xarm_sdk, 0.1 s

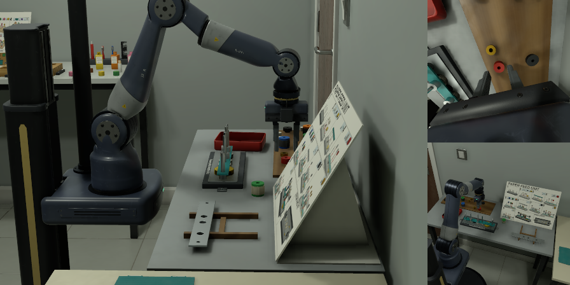R 530 -48 53, 0 0 -100, 100 -1 0, 39. Base. Camera 464 -1880 570, -7 96 -27, 100 6 -2
arm.set_servo_cartesian([530.0, -47.9, 53.0, -180.0, 0.2, 89.5])
arm.set_gripper_position(299)
base.move(0.0, 0.0, 0.0)

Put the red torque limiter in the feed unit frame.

arm.set_servo_cartesian([529.9, -48.2, 32.4, -180.0, 0.2, 89.5])
base.move(0.2, -0.1, 0.0)
